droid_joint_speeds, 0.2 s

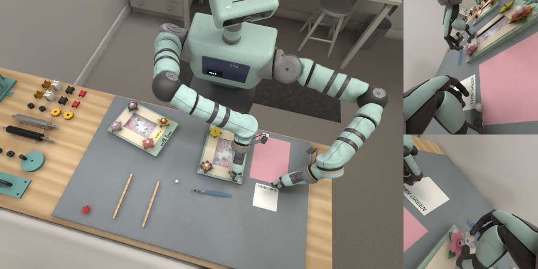R joints 121 15 -95 89 -136 88 -100, 489 137 56, 0 0 -100, 100 0 0, 12, tips 14 21 91, 15 55 92, 6 36 55. L joints 55 95 -52 109 133 -55 -28, 478 322 30, -1 0 -100, -50 87 0, 29, tips 13 -11 91, 13 -68 92, 5 -37 62. Torso joints 176. Base. Camera 814 55 911, -46 -8 -88, -25 97 4

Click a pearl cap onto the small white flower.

[-0.02, -0.04, -0.01, -0.04, -0.01, -0.01, 0.01, 1.00, 0.000, 0.000, 0.000, 0.000, 0.000, 0.000, 0.000, 0.000, 0.000, 0.00, 0.00, 0.00, 0.00, 0.00, 0.00, 0.00, 0.64, 0.000, 0.000, 0.000, 0.000, 0.000, 0.000, 0.000, 0.000, 0.000, 0.000, 0.000, 0.000, 0.00]
